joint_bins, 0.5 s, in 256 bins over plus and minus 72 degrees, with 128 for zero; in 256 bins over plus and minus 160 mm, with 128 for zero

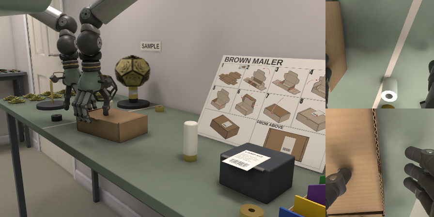R joints 87 3 -124 115 -60 -18 22, 316 -7 77, 3 0 -100, -100 6 -3, 69, tips 0 -47 144, 23 40 147, 0 40 146, -23 40 147. L joints 78 45 -114 115 -55 -17 61, 390 172 68, 0 -15 -99, 5 99 -15, 126, tips 0 76 145, 23 -74 147, 0 -74 147, -23 -74 147. Torso joints 873. Base. Camera -326 -729 322, 80 56 -23, 57 -82 0

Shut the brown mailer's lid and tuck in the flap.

132 134 132 135 126 130 136 113 128 127 128 128 125 128 128 124 128 128 125 128 134 128 130 134 122 130 127 229 128 119 127 128 132 126 128 134 127 128 137 127 128 128 128 128
